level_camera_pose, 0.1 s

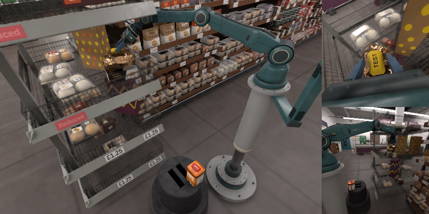R -265 337 943, -78 61 -17, -21 0 98, 61. Camera 1363, -4 64 77, 100 6 0
R434584486422561483479500598061

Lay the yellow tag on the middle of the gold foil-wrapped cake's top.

R437581486422561484480500598061
